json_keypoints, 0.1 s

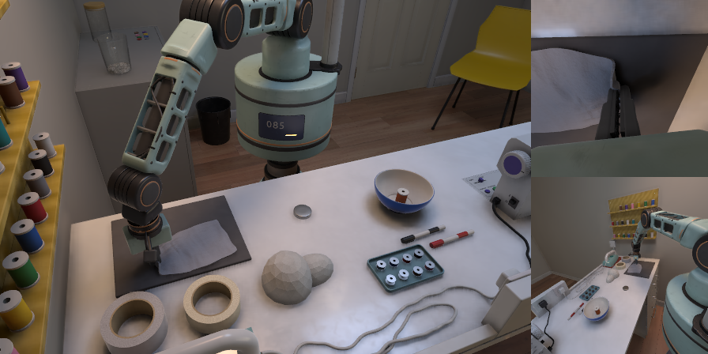R 676 -245 -2, 0 0 -100, 59 -81 0, 2. Camera 1198 60 684, -79 -8 -61, -11 99 0
{"arm": {"points": [675.4, -244.6, 118.2, 669.2, -235.6, -1.9, 682.4, -253.6, -1.8]}}

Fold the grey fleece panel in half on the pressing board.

{"arm": {"points": [668.5, -235.0, 138.3, 663.5, -228.4, 18.1, 675.3, -244.5, 18.4]}}
